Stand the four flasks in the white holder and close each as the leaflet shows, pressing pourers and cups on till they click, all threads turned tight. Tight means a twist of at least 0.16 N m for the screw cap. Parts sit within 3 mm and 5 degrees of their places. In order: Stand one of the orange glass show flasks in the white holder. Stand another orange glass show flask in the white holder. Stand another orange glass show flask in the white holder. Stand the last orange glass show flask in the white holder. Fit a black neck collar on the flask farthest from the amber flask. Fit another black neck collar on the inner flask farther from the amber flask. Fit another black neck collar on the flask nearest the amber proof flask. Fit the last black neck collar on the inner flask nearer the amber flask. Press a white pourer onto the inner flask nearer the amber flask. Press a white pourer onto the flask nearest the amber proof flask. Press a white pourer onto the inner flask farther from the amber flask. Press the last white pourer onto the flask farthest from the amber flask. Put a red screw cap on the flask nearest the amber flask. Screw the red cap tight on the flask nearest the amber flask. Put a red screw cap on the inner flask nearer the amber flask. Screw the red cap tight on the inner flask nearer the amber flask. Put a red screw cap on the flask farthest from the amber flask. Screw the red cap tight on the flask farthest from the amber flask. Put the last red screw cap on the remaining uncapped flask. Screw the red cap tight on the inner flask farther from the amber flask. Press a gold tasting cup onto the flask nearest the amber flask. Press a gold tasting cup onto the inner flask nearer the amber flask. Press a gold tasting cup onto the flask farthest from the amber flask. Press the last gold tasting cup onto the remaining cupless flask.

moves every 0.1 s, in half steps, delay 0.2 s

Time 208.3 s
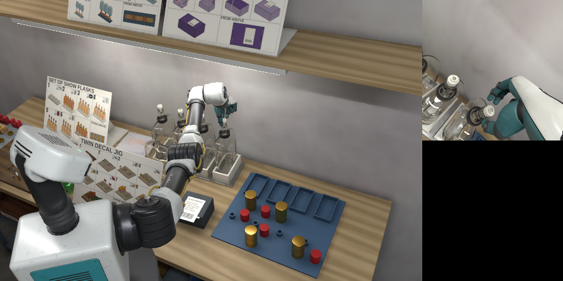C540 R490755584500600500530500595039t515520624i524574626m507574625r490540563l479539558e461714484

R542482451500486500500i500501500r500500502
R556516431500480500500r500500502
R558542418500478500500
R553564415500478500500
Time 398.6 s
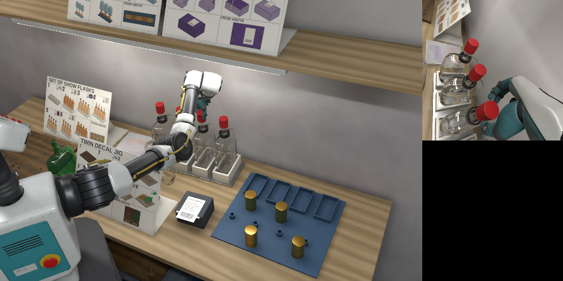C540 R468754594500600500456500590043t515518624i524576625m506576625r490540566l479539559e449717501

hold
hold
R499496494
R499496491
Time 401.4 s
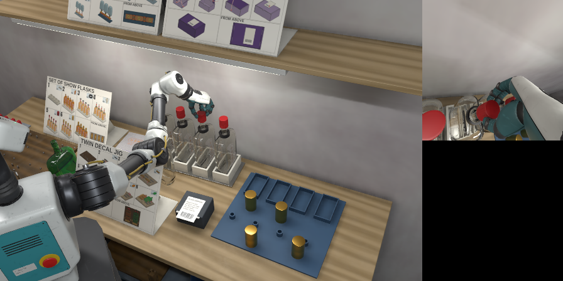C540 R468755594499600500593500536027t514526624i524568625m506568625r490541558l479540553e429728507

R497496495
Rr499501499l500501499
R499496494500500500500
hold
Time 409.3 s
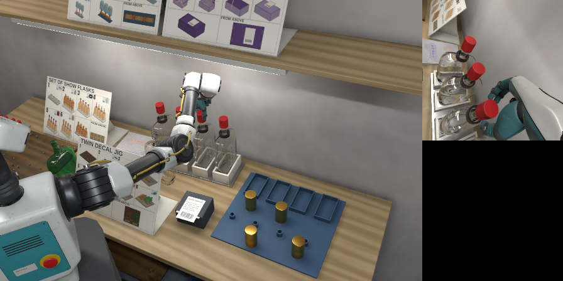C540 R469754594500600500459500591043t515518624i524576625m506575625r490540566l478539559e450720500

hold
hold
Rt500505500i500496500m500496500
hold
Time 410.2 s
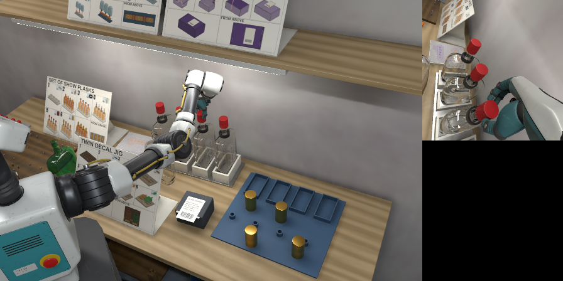C540 R468754594500600500455500589033t515523624i524570625m506570625r490540566l478539559e449717502

Rt501514497i499494499m500495498r500500498l501500498
Rt502524493i499489497m500490496r500500497
Rt502527491i498487496m499488495l501500497
Rt502527491i498485496m499486495r500500497
Rr500500497l501500498
R497496495l500500498
R497500495r500500497l500500498
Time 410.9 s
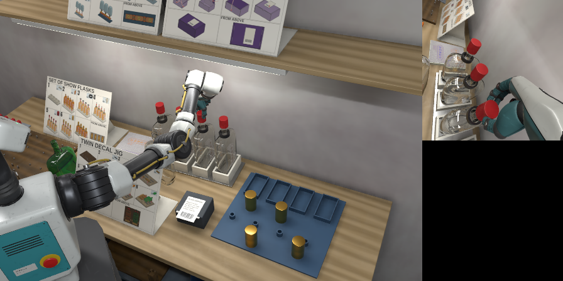C540 R468754594500600500455500589028t515526624i523568625m505568624r490540562l479539556e448717502

R500502496500512500500
R499502494500536500500t502527491r500501497l500501498
R499502494500558500500
R497502495500570500500
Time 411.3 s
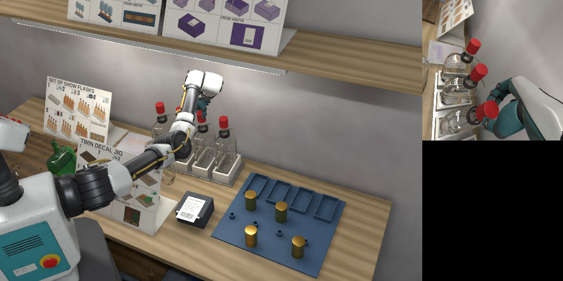C540 R468755594500600500457500590027t515525624i524568625m505568625r490540559l479539554e449718501

R498502497500582500500r499501498l500501498
R496502498500588500500
R496502498500598500500
R498502497500606500500t504527491r500502499
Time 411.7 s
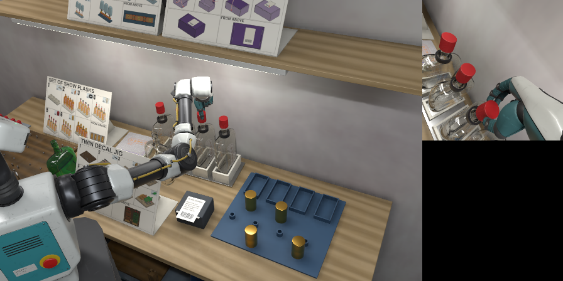C540 R468755594500600500501500600027t514526624i524568625m505568625r490541557l478541552e452727494

R498502497499610498500
R498502497497612499500
R496502498497596499500
R496502498499578498500
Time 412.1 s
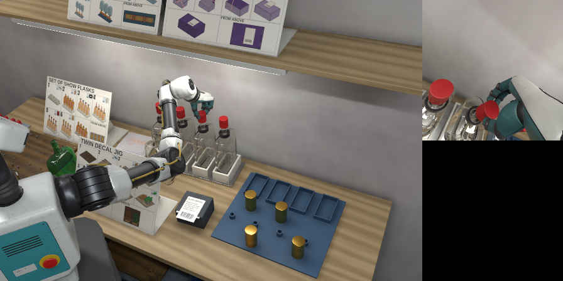C540 R468755594499600501572500569027t514525624i524568625m505568625r490543556l478541551e435731502

R498502497499566498500
R499502494499556498500
R497502495499534498500
R497502495499514498500
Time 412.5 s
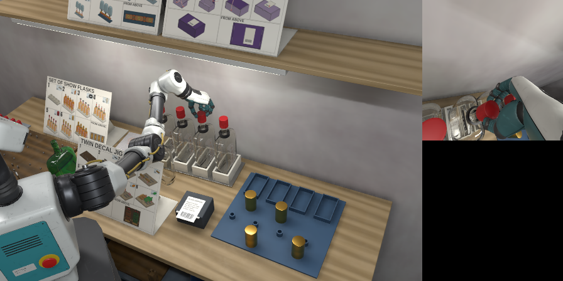C540 R468755594499600500596501528027t513525624i524568625m505568625r490543556l478541551e425723510

hold
hold
R500498496t504520494i499490497m500491497
R500496496t501506499i500497499m500497499
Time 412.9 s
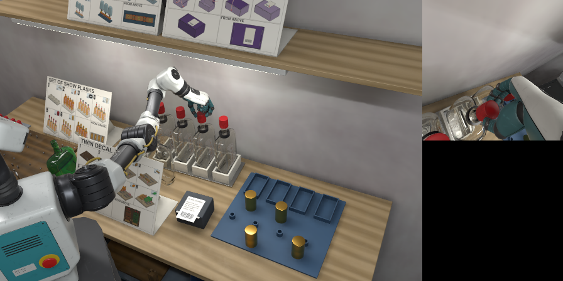C540 R468755594500600500599500513027t514525624i524568625m505568625r490543556l478541551e421717513

Rt500499500i500501500m500501500
R499496494500496500500t500497500i500504500m500503500
R499496494500478500500t500495500i499506500m500505500
R499496494500456500500t501494500i500507500m500508500r500499502l501498503
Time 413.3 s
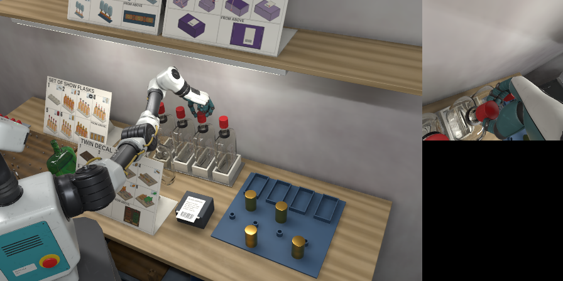C540 R468755594500600500599500513030t513523624i524568625m505569625r490543556l478541551e421717513

R499496494500444500500t501495500m501505500r500498506l500498505
R500494496500434500500t501498500i500502500r500498504l500499504
R498494497501416502500r500498506l500500502
R498494497501400502500r500499505l501500502
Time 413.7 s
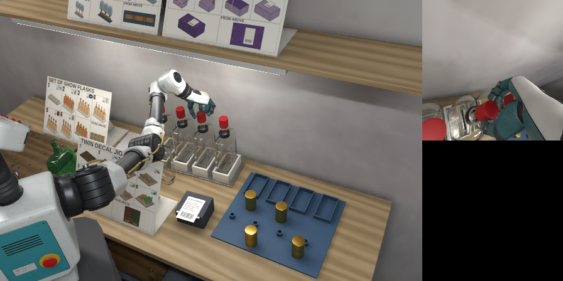C540 R468755594500600499593500537043t514518624i524576625m506576625r490542558l478540553e427726508

R498496497501390502500
R498494497501392502500
R498494497501398502500r500500501l500500502
R499494498501406502500r500500501
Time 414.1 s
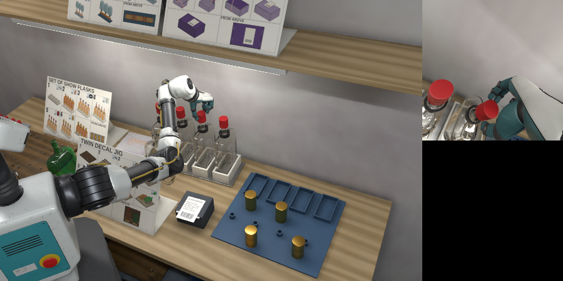C540 R468755594500600499552501585044t514517624i524576625m506576625r490540565l479539557e443732497

R499496498501416502500l500500502
R499494498502424503500
R501494497501432502500
R498494497501450502500
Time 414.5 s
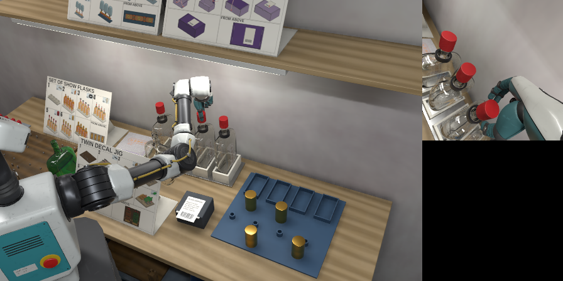C540 R468755594501600499488501599044t514517624i524576625m506576625r490540566l478539559e452725495

R495496496
hold
hold
Rt501504500i500497500m500497500
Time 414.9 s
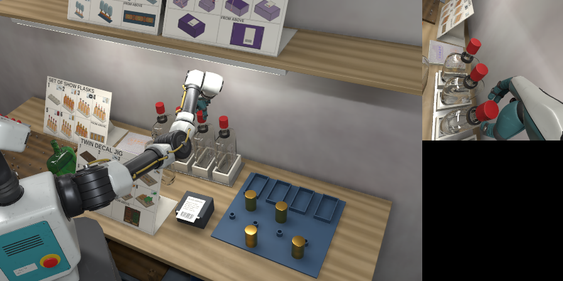C540 R468755594500600499455500589044t514517624i524576625m506576625r490540566l479539559e448717502

Rt501505500i500495500m500496500
R497496495m500496500
Rt500504500i500495500m500496500
Rt500503500i500495500m500496500
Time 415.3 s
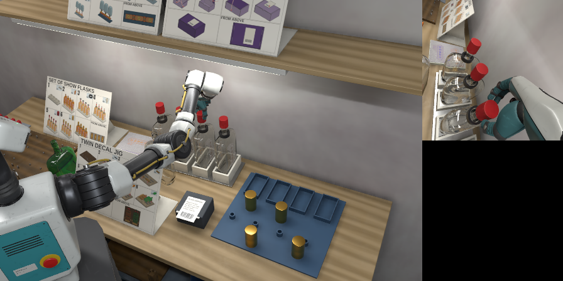C540 R468755594500600499455500589037t515521624i524572625m506573625r490540566l479539559e448717502

Rt500503500i500495500m500496500
Rt500499500i500501500m500496501
Rm500496501
Rt500508499i499495499m500498499
Rt501519496i499489498m500494497r500500497l500500498
Rt501516496i499491498m500495497l501500497
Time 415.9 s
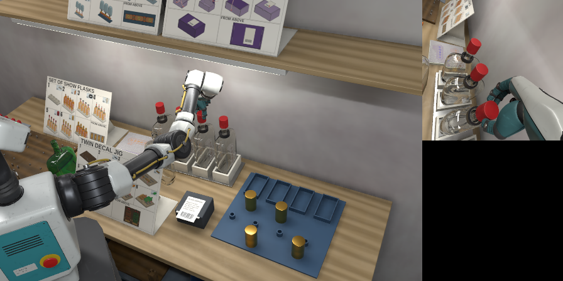C540 R468755594500600500455500589032t515522624i524570625m506568626r490540566l479539559e448717502

Rm500494497r500500497
Rt502517495i499490497m499492497r500500497l501501498
R497498495t502519495i499489497r500500497l501501498
R499500494502502499500l500500498
R499500494502522499500m500492497r500500497l500500498
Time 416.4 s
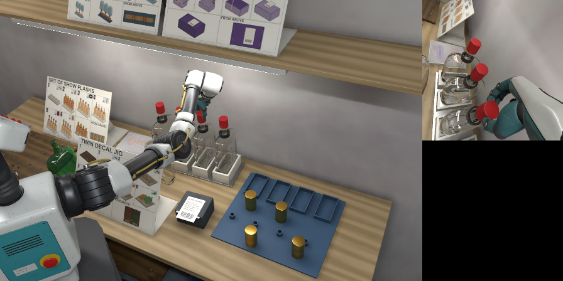C540 R468755594500600499455500589028t515525624i524568625m506568625r490540562l479540556e448717502

R499500494500548500500t503522494i498488497m500490497l500500498
R497500495500566500500t503525492i497486496m500489496r500501497l500501498
R498500497500576500500t504526491m500488495l500501498
R498500497500584500500
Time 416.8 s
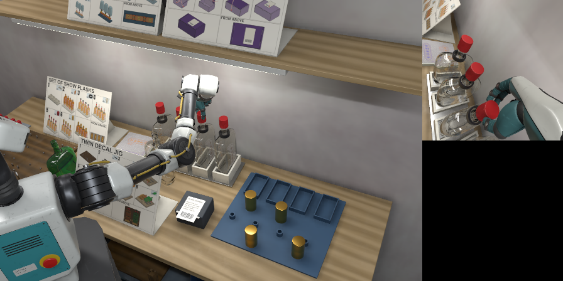C540 R468755594500600500475500597028t515525624i524568625m506568625r490540559l479540553e451722498

R496500498500594500500i498485496r500501499l500501499
R496502498500602500500
R496502498500610500500
R496500498500610500500m500488496r499501499
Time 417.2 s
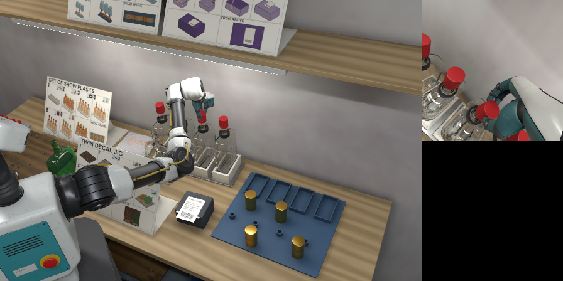C540 R468755594500600500533500594027t515526624i524568625m506568624r490541557l478541551e450730494

R496500498499606498500
R496500498499586498500
R498500497499570498500
R500500496499562498500
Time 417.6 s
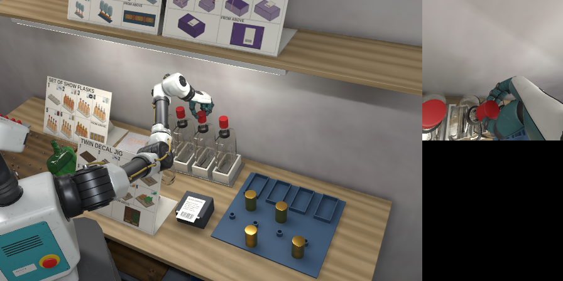C540 R468755594499600500587500548027t515525624i524568625m506567625r490542556l478542551e433730504

R497500495499548498500
hold
hold
hold
